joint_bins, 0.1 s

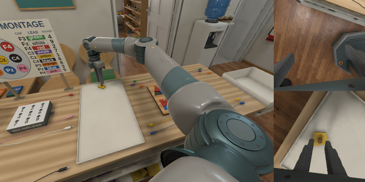R joints 92 34 -98 57 -85 85 113, 770 -355 59, 0 0 -100, -100 0 0, 28. L joints -4 121 12 130 118 -76 41, 391 411 228, 0 0 -100, 0 -100 0, 128. Torso joints 620. Base. Head -45 41. Camera 115 -59 554, 53 -53 -66, -71 -71 0

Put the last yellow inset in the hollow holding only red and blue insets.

127 128 128 128 128 127 128 56 128 128 128 128 128 128 128 255 128 128 128 128 128 128
